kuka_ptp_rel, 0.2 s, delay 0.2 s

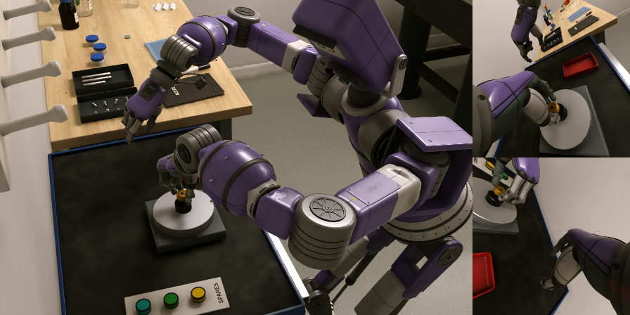R joints 134 68 -95 113 78 -56 5, 550 -244 128, 28 -18 -94, 75 65 10, 35, tips 15 12 124, 15 81 125, 6 44 74, -10 40 66. L joints 127 31 -91 100 99 -55 -1, 495 -36 94, 0 0 -100, -34 94 0, 28, tips 15 -25 125, 24 -68 125, 6 -68 125, -10 -40 66. Torso joints 422. Base. Camera 665 862 888, -25 -75 -61, -95 32 -1

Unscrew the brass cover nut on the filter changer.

R: PTP_REL {A1 0.05, A2 -0.03, A3 -0.03, A4 0.12, A5 -0.09, A6 -0.05, A7 0.16}
R: GRIP(34.8)
L: PTP_REL {A1 -1.91, A2 -4.61, A3 3.05, A4 -8.75, A5 5.18, A6 -10.14, A7 -18.23}
L: GRIP(6.6)
L: SET_thumb({thumb_x 0.2, thumb_y 2.1, thumb_z 0.2})
L: SET_index({index_x 0.0, index_y 3.8, index_z 0.1})
L: SET_middle({middle_x 0.0, middle_y 3.0, middle_z 0.1})
